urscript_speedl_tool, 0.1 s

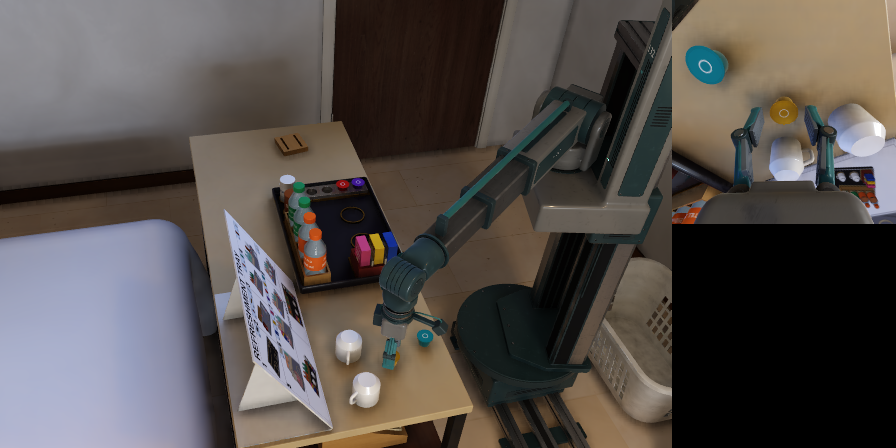R 166 1186 944, 0 100 0, -27 0 -96, 53. Base. Camera 1225, 2 66 75, 100 -4 0

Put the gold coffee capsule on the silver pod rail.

speedl(in_tool([0.000, 0.000, 0.000, 0.00, 0.00, 0.00]), a=5)
rq_move(113)
set_base([0.000, 0.000, 0.00])
